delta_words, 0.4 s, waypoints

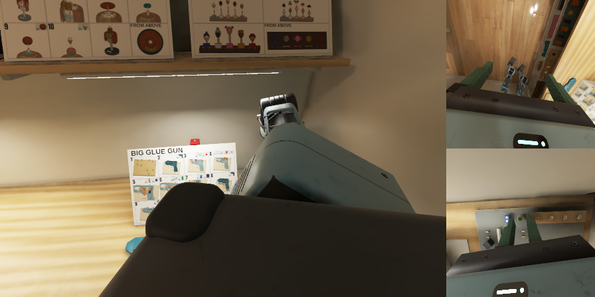R 213 594 762, -10 94 33, 96 1 28, 24. L -476 233 -186, 0 100 1, -8 -1 100, 110. Base. Head -70 34. Camera 661, 0 55 83, 100 0 0

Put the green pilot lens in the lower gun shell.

R left 3 down 26 tipaway 0 close 7 L up 1 B500500500 E500500
